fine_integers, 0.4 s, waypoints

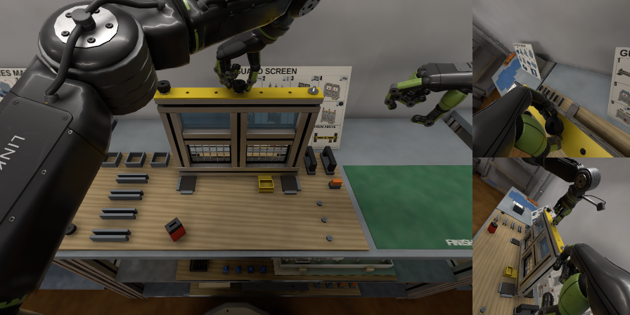R 463 -341 343, 12 32 -94, 32 88 35, 25, tips 16 19 106, 17 75 108, 6 44 74, -10 40 66, -22 39 59. L 570 -10 355, 1 0 -100, -43 -90 0, 29, tips 14 -24 124, 24 -69 125, 6 -69 125, -10 -40 66, -21 -39 59. Base. Head 0 49. Camera 102 -4 626, 66 0 -75, 0 -100 0
46347,-34130,34315,5330,29847,5318,2487,1627,1923,10648,1672,7457,10798,618,4363,7411,-997,4017,6580,-2157,3903,5936,57006,-977,35512,-30627,6981,-97,2919,1430,-2445,12421,2370,-6852,12511,625,-6875,12491,-995,-3999,6571,-2148,-3929,5948,0,0,0,-5,8492

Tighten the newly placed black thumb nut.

46348,-34138,34315,5330,29844,5317,2499,1619,1905,10653,1674,7463,10793,621,4369,7340,-1004,4035,6549,-2135,3905,5941,56965,-976,35403,-31071,4695,-29,1122,1623,-3676,12135,2317,-6360,12361,624,-6434,12309,-991,-3994,6058,-2045,-3981,5566,24,9,3,-7,8483
